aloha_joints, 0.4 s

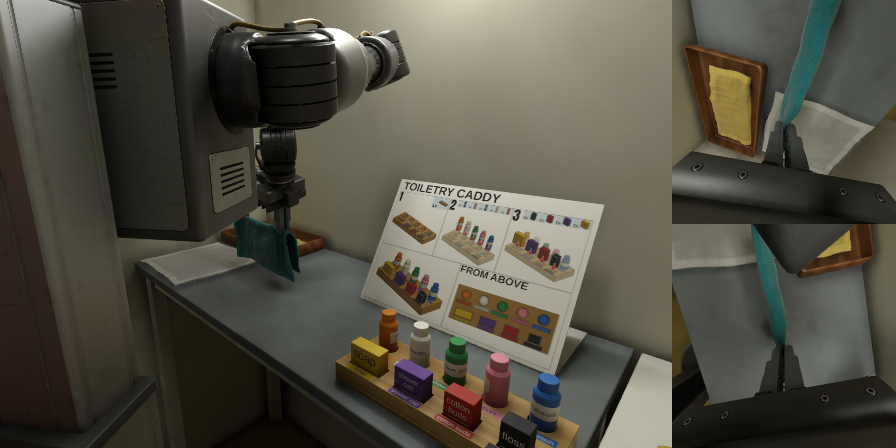R joints 101 16 -112 130 -70 -21 -36, 439 -110 958, 29 9 -95, 81 -55 20, 4. L joints 103 -1 -115 95 -71 -6 64, 543 36 960, 29 8 -95, -82 54 -20, 4. Torso joints 774. Camera -442 -410 1219, 95 18 -27, 19 -98 -1
[1.791, -0.023, -2.005, 1.663, -1.231, -0.102, 1.110, 0.04, 1.769, 0.273, -1.956, 2.268, -1.223, -0.362, -0.621, 0.04, 0.774]

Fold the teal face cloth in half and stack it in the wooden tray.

[1.819, 0.031, -2.016, 1.579, -1.151, -0.198, 1.001, 0.04, 1.855, 0.223, -1.997, 2.120, -1.216, -0.375, -0.730, 0.04, 0.775]
